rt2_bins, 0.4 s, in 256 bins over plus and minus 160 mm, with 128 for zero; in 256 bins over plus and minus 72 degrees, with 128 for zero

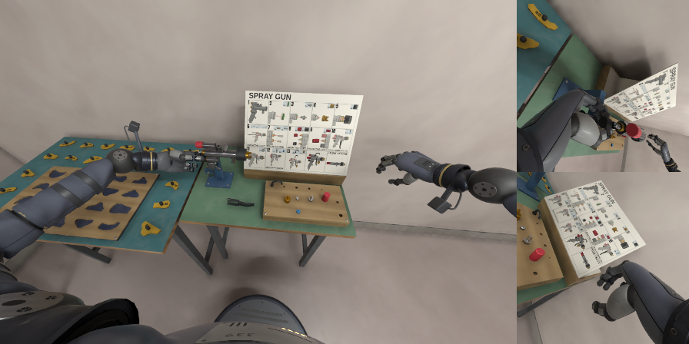R 546 -362 972, 41 1 -91, 72 61 33, 30, tips 15 24 125, 24 69 126, 6 69 125, -10 40 66, -22 39 59. L 532 252 992, 3 -100 1, -77 -2 64, 18, tips 16 -29 124, 24 -60 126, 6 -63 125, -9 -40 66, -21 -39 59. Base. Camera 129 9 1394, 67 8 -74, 12 -99 0

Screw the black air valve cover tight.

0 128 128 128 128 128 128 175 128 128 128 128 128 128 128 128 128 128 128 128 128 128 128 128 128 128 131 48 127 255 130 113 122 127 136 126 128 134 125 128 128 125 128 128 126 128 128 128
